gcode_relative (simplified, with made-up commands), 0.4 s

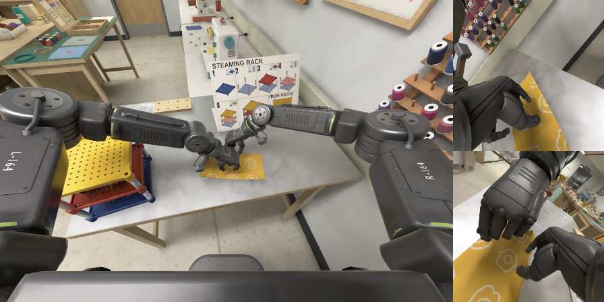R 517 -28 51, -10 1 -99, 9 100 0, 17, tips 13 18 104, 13 60 105, 5 36 62, -8 34 56, -18 32 50. L 439 -10 53, 6 1 -100, -4 100 0, 17, tips 13 -18 104, 13 -60 105, 6 -36 63, -8 -34 56, -18 -33 50. Base. Head 0 52. Camera 130 0 560, 61 0 -79, 0 -100 0

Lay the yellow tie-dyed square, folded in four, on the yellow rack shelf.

T1 G91 G1 X-0.4 Y-0.7 Z-2.0 A-0.3 B0.0 C1.6 S16.8
T2 G91 G1 X0.2 Y-5.6 Z-2.7 A0.4 B0.1 C-0.7 S17.6
